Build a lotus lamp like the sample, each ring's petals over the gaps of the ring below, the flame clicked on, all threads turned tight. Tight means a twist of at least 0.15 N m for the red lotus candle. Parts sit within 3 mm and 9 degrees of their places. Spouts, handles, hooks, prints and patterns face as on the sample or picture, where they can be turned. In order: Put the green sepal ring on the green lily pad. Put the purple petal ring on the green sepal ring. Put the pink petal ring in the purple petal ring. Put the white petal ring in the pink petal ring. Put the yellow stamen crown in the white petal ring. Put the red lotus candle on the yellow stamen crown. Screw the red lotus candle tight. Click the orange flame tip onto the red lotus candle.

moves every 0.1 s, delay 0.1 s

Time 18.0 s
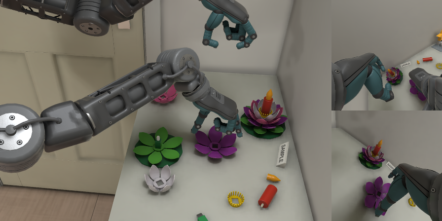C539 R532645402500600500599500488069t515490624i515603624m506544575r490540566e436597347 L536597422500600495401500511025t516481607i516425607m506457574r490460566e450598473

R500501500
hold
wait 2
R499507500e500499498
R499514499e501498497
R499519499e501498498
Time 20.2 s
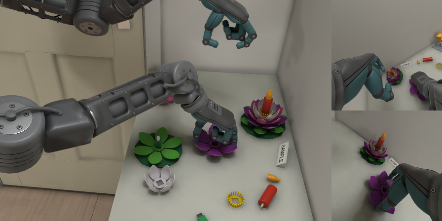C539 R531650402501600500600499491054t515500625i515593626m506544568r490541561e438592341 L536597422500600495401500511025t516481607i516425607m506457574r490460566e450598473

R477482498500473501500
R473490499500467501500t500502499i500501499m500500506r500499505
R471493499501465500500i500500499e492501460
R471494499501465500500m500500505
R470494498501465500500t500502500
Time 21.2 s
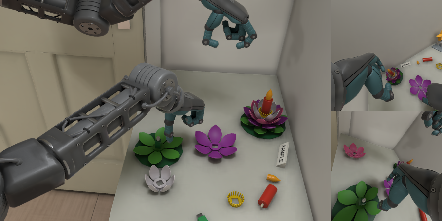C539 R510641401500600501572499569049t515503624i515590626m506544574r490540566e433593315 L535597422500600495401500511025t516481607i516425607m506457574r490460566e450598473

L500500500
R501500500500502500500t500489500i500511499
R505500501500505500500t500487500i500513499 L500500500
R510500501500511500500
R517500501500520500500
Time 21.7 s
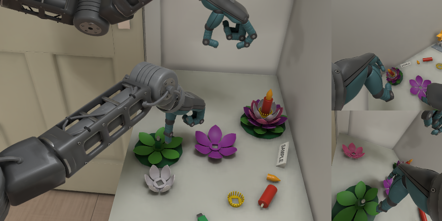C539 R512641401500600501575500566066t515492624i515602625m506544574r490540566e433593317 L535597422500600495401500511025t516481607i516425607m506457574r490460566e450598473

R523500501500527500500
R528500502499531500500
R529500502499532500500
R528499502499532499500
R525500501500529499500
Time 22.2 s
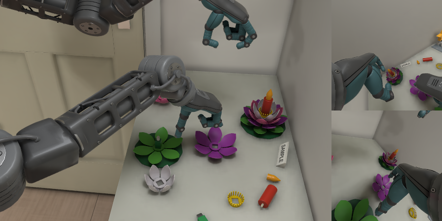C539 R524641401499600500597501524068t515490624i515603625m506544574r490540566e437591331 L536597422500600495401500511025t516481607i516425607m506457574r490460566e450598473

R520501501500524500500
R515504501499518500500
R510507501499511500500
R505509501500506499500
R502508500
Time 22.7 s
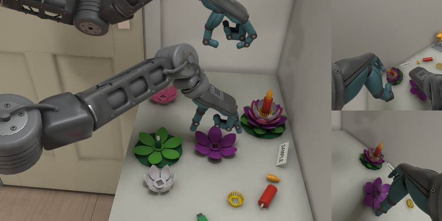C539 R532643402499600500600501491068t515490624i515603625m506544574r490540566e439590343 L536597422500600495401500511025t516481607i516425607m506457574r490460566e450598473

R500506499e501498500
Re501497501
R500501500
R500501500
hold
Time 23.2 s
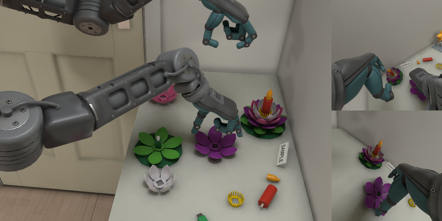C539 R532645402500600500599500490068t515490624i515603625m506544574r490540566e439590343 L536597422500600495401500511025t516481607i516425607m506457574r490460566e450598473

hold
hold
R500507500500500501500
R499514500
R498520501e501501504
R499520500499500500500
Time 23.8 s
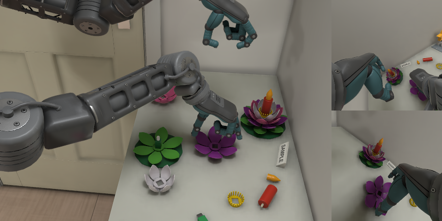C539 R532648402499600500599501490068t515490624i515603625m506544574r490540566e438591344 L536597422500600495401500511025t516481607i516425607m506457574r490460566e450598473

R500515499
R500511500t500508501i500495501
R500507501t500513501i500488501
R500504500t500508501i500491501
Ri500497501m500500498r500500499
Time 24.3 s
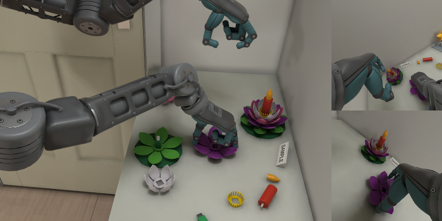C539 R532655402499600499599501490057t515498625i515596625m506544574r490540566e438592346 L535597422500600495401500511025t516481607i516425607m506457574r490460566e450598473

Rm500500497r500500497
R500501500t500505501i500496501m500500497
Rm500500497r500500497
hold
R500497500
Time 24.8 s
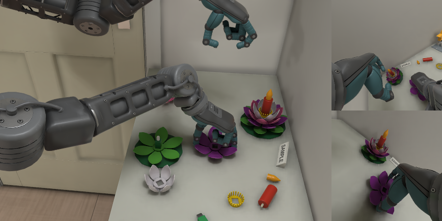C539 R532655402499600499599500490057t515498625i515596626m506544570r490540562e438592346 L536597422500600495401500511025t516481607i516425607m506457574r490460566e450598473

R500491500t500505500m500500498r500501499
R497482500500497500500
R492474499500491500500
R485475498500482500500
R478482498501473500500e497495456
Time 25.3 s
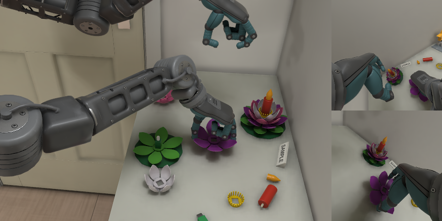C539 R529646402500600499600500502057t515498624i515596626m506544568r490541561e439589338 L536597422500600495401500511025t516481607i516425607m506457574r490460566e450598473

R472489498501467501500
R470492498500465501500
R470493499500465501500
R471494500500465500500
R471494499501465501500
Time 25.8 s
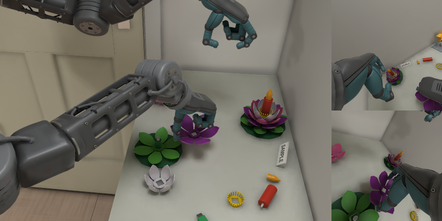C539 R515642401500600499583501556057t515498624i515596626m506544568r490541561e435589319 L535597422500600495401500511025t516481607i516425607m506457574r490460566e450598473

R471493498501465501500
R471493498500465501500e494500485
R471493499500466501500e495501489
R474494499500469501500e497502494
R478496499500474501500e498503497
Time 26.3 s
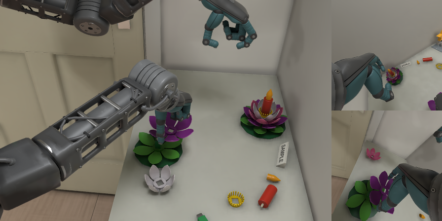C539 R500638400500600499538501592057t515498624i515596626m506544568r490541561e432590312 L535597422500600495401500511025t516481607i516425607m506457574r490460566e450598473

R484499500500480500500e499502499
R489503500500486500500
R494506499500492501500
R497506500
R499505500
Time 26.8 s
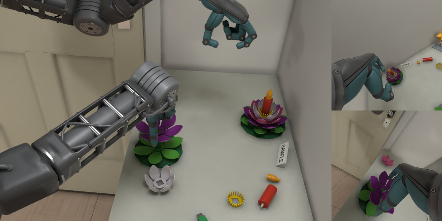C539 R495639399500600499517501599057t515498624i515596626m506544568r490541561e432592311 L535597422500600495401500511025t516481607i516425607m506457574r490460566e450598473

R500504500
hold
hold
hold
R500504500
R501509499501501500500
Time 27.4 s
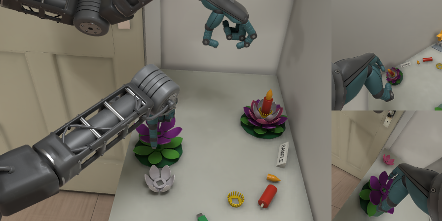C539 R495641399500600499517501599057t515498624i515596626m506544568r490541561e431593312 L535597422500600495401500511025t516481607i516425607m506457574r490460566e450598473

R500513499
R500513500
R500515500
R500517500t500503500i500497500
R500515500t500501500i500499500
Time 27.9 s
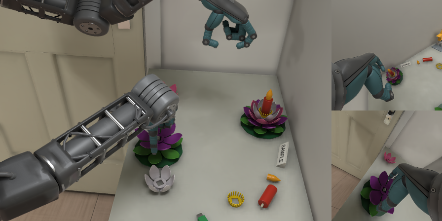C539 R495648399499600500518500598057t515498624i515596626m506544568r490541561e430596312 L535597422500600495401500511025t516481607i516425607m506457574r490460566e450598473

R500511500t500499500i500501500
R500504500t500497500i500503500
R500499500t500495500i500505499
R500497500t500492499i500506498m500500503r500499502
Rt500495499i500503499m500500504r500499504
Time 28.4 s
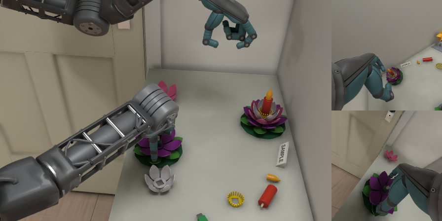C539 R495650399500600500518500598064t515494624i515601625m506544568r490541561e430597312 L535597422500600495401500511025t516481607i516425607m506457574r490460566e450598473

Rt500498500m500500505
Rr500500503
Rm500500502
hold
hold
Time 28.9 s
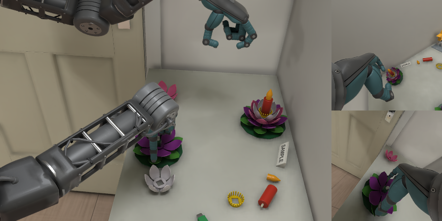C539 R495650399500600500518500598068t515490624i515603624m506544574r490541566e430597312 L535597422500600495401500511025t516481607i516425607m506457574r490460566e450598473

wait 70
R500493500
R500486500
R501477502
R501475507500501500500t500505501i500495501e505486501
R501478524500503500500t500506501i500492502m500500499r500500499
R502487541500505500500t500504500i500496501m500500501r500499500
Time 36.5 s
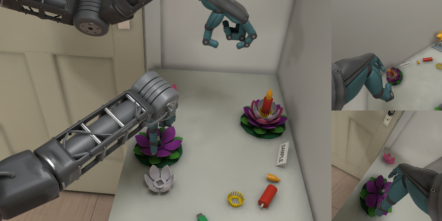C539 R495641401500600500519500598064t515493624i515600625m506544574r490541566e432592314 L535597422500600495401500511025t516481607i516425607m506457574r490460566e450598473

R502495554500506500500t500503501i500496501m500500499r500500499
R503499558500507500500t500499500i500501500m500500501r500500501
R503500558500508499500e512494545
R503500558500508499500e509492546
R503500558500508499500e507491550
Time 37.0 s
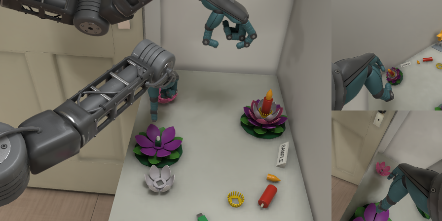C539 R497639431500600499531501595061t515495625i515598626m506544574r490540566e438590335 L535597422500600495401500511025t516481607i516425607m506457574r490460566e450598473

R503501556500507500500e505486552
R503501549501506500500e502486546
R503502539501505499500
R501506525500504499500
R500508515
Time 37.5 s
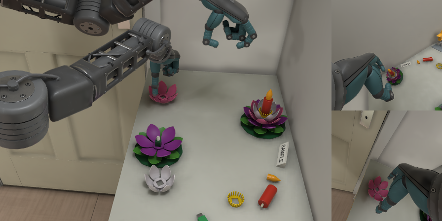C539 R498640452500600500540500592061t515495625i515598626m506544575r490540566e439585356 L536597422500600495401500511025t516481607i516425607m506457574r490460566e450598473

R500509506
R500507502
R501505499
hold
R500501500
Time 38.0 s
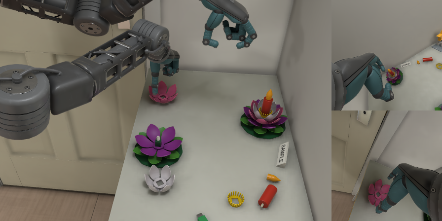C539 R498643454500600499541500591061t515495625i515598626m506544575r490540566e438587359 L535597422500600495401500511025t516481607i516425607m506457574r490460566e450598473

hold
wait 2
R500504500
R500510500
R500517501
R500520501501501500500
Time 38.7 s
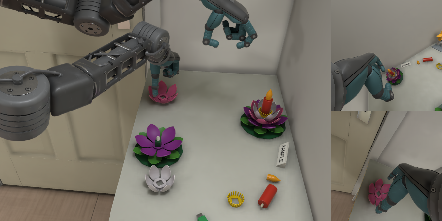C539 R498646454500600499541500591061t515495625i515598626m506544575r490540566e437589359 L536597422500600495401500511025t516481607i516425607m506457574r490460566e450598473

R500519501
R500514500
R500509500
R501506500t500505500i500496500
R501504500t500511500i500489500
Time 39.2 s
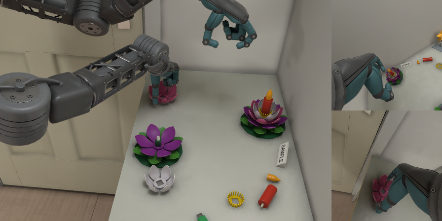C539 R498653455500600500542500591061t515495625i515598626m506544575r490540566e436592361 L535597422500600495401500511025t516481607i516425607m506457574r490460566e450598473

R500503500
Rt500503500i500499500
Rm500500498r500500498
Ri501500500m500500497r500500497
Rt500503500i501496500m500500497r500500497
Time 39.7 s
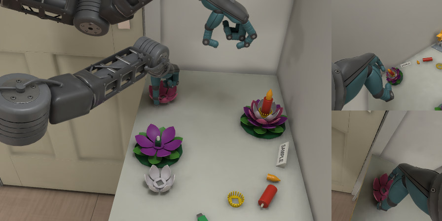C539 R498654455500600500542500591051t515502625i515592626m506544573r490540565e436593361 L535597422500600495401500511025t516481607i516425607m506457574r490460566e450598473

Rm500500497r500500497
R500497500i500496500m500500497
R500490500t500504500r500501498
R500482496500498500500i499496500m500500498
R500474489500495500500
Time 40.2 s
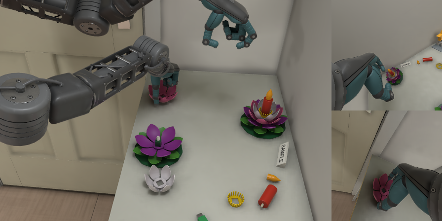C539 R498651454500600500541500591049t515503624i515590625m506544569r490541561e437591360 L535597422500600495401500511025t516481607i516425607m506457574r490460566e450598473

R499474476500490500500e507489473
R498479460500484501500e506493462
R498486449500480501500
R497489444500478501500
R496490444500477501500
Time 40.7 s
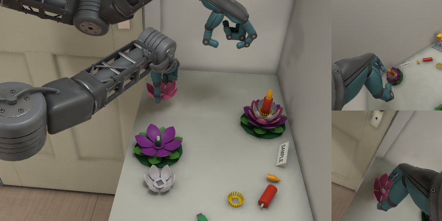C539 R497642438500600500519500598049t515502624i514590625m506544568r490541561e439589342 L536597422500600495401501511025t516481607i516425607m506457574r490460566e450598473

R497490444500477501500
R497490444499477502500
R497490445499478502500e498494476
R497493450499480501500
R498497458500483501500
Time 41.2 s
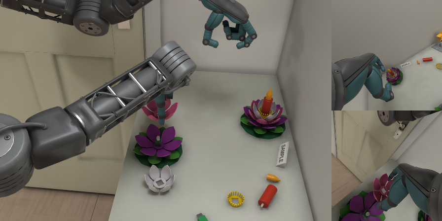C539 R496636408499600499478500598049t515502624i514590625m506544568r490541561e437589327 L536597422500600495401500511025t516481607i516425607m506457574r490460566e450598473

R498502471500487501500
R498507484499493501500
R499509493499497501500
R500508497
R500506499
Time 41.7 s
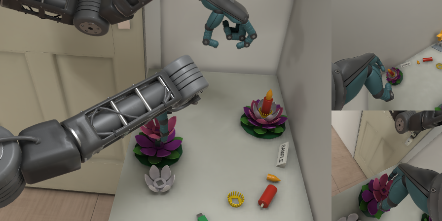C539 R495639399498600499466500594049t515502624i514590625m506544568r490541561e437590325 L535597422500600495401500511025t516481607i516425607m506457574r490460566e450598473

hold
R500502500
hold
hold
R500504501499500500500
R500508501498499500500
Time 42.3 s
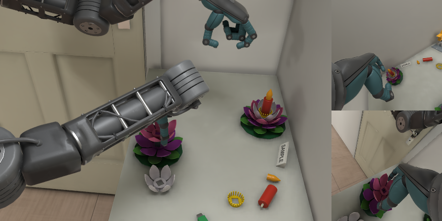C539 R495640399498600499466501594049t515502624i514590625m506544568r490541561e437590326 L535597422500600495401500511025t516481607i516425607m506457574r490460566e450598473

R500511500
R500511500
R500512500
R500513500t500503500i501497500
R500512500t500501500i500499500
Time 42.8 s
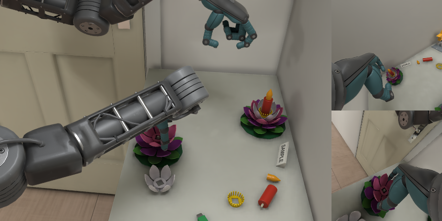C539 R495645399498600497465502594049t515502624i514590625m506544568r490541561e436593327 L535597422500600495401500511025t516481607i516425607m506457574r490460566e450598473

R500509500t500499500i500501500
R500503500t500497500i500503500
R500498500t500495500i500505500
Rt500493500i500507500m500500503r500499502
Rt500493500i500507500m500500504r500499504
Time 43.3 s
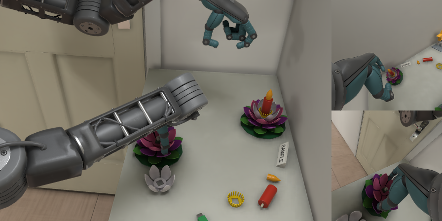C539 R495648400498600497465502594053t515500625i515593625m506544568r490541561e436593328 L536597422500600495401500511025t516481607i516425607m506457574r490460566e450598473

Rt500493499i500507499m500500505
Rt500492499i501507499r500500503
R500502499500500501500i501507498m500500502
Rt501492498i501508498
Rt501497499i500503499
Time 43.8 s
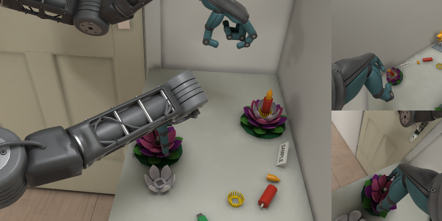C539 R495647400497600497465502594056t514498625i515594626m506544574r490540566e436593328 L536597422500600495401500511025t516481607i516425607m506457574r490460566e450598473

Rt501501500i500499500m500500498r500500498
R499499500t500503500i500498500m500500497r500500497
R499492500t500502500m500500497
R499483500i500501500m500500498r500500498e502489495
R500475499500501500500t500496499i500504499m500500503r500500503
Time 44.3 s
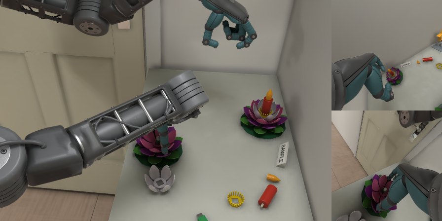C539 R495645400497600497465502594053t515500625i515593626m506544571r490540563e437592327 L535597422500600495401500511025t516481607i516425607m506457574r490460566e450598473

R500475496500508500500t501500500i500498500r500500503
R501481491501519500500t500503500i500495500m500500501r500500501
R500490485501528499500t500502500i500497500m500500501r500500501
R500497482500533499500i500502500
R500501483500535499500t500498500
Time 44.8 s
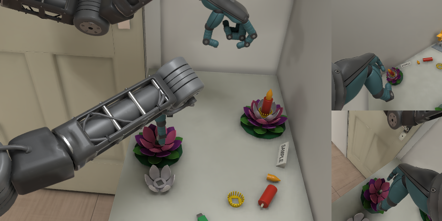C539 R495636395497600498492502600052t515501625i515591626m506543574r490540565e433589313 L535597422500600495401500511025t516481607i516425607m506457574r490460566e450598473

R501503483501536500500e482498463
R501503483501536499500e483493466
R501502482500537499500
R500502483500537499500
R500502483500536500500
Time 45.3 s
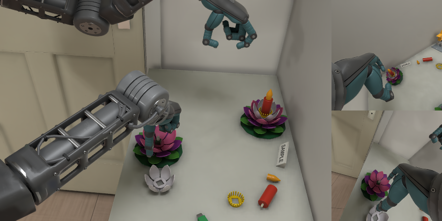C539 R496637386498600500558501582055t515499625i515594626m506543574r490540566e425587297 L535597422500600495401500511025t516481607i516425607m506457574r490460566e450598473

R501502483500536500500
R501502482500537499500
R501503483500537499500
R501503483500536499500
R501502484500533499500
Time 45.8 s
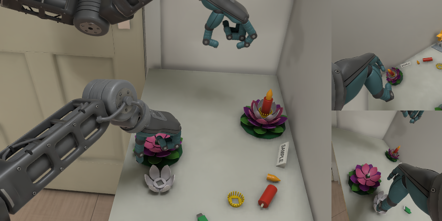C539 R496638378499600500592500539055t515499625i515594626m506543574r490540566e421588293 L535597422500600495401500511025t516481607i516425607m506457574r490460566e450598473

R501503486499529500500
R500505490499522500500e504500505
R500507494500515500500e503501504
R500508496500508500500
R500508498
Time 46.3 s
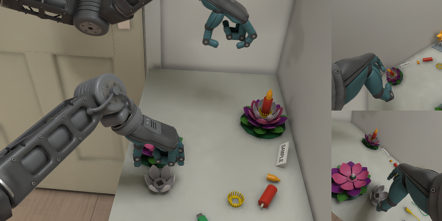C539 R496641372500600500600500500055t515499625i515594626m506543574r490540566e422589294 L536597422500600495401500511025t516481607i516425607m506457574r490460566e450598473

R500506500
R500504501500500500500
R500503500
hold
hold
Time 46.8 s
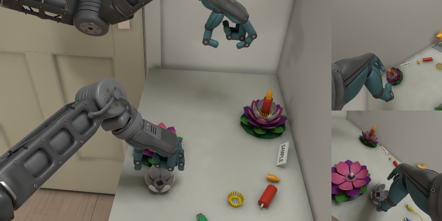C539 R496643372500600500600500498055t515499625i515594626m506543574r490540566e422590295 L535597422500600495401500511025t516481607i516425607m506457574r490460566e450598473

hold
R500506500
R500512500
R499517500
R500516500
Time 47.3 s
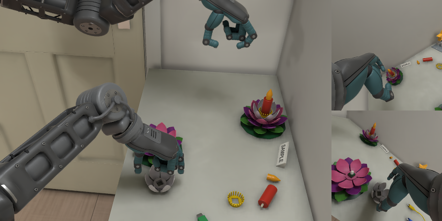C539 R496647372500600500600500498055t515499625i515594626m506543574r490540566e422592295 L535597422500600495401500511025t516481607i516425607m506457574r490460566e450598473

R500513500
R500509500t500504500i500495500
R500505500t500510500i500489500
R500504500t500510500i500489500
Rt500509500i500496500
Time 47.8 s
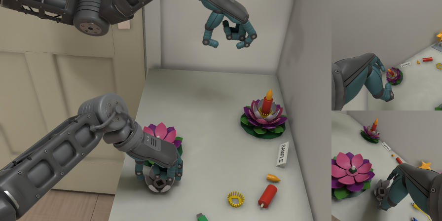C539 R496652372500600500600500498044t515506625i515586626m506543574r490540566e421594296 L535597422500600495401500511025t516481607i516425607m506457574r490460566e450598473

Rt499500500
Rt500503500i500495500m500500497r500500497
Rt500502500
Rt501504500i501494500m500500497r500500497
R500496500t501505500m500500497r500500497
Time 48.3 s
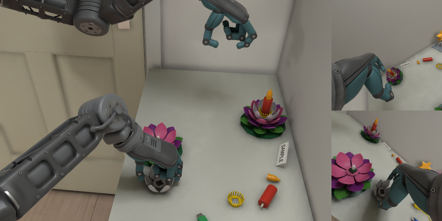C539 R496652372500600500600500498044t515505625i515585625m506543571r490540563e421594296 L536597422500600495401500511025t516481607i516425607m506457574r490460566e450598473

R500490500t500506500m500500497
R500481501500499500500m500500497r500501497
R500474502500497500500i500494500m500500497e503486498
R500468507499493500500
R500466515500487500500
